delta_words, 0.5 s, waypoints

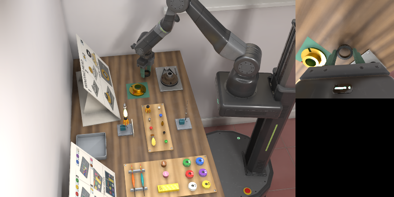R -13 1311 1457, 0 100 0, 56 0 83, 51. Camera 1341, 0 72 69, 100 0 0

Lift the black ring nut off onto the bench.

R right 2 down 16 open 25
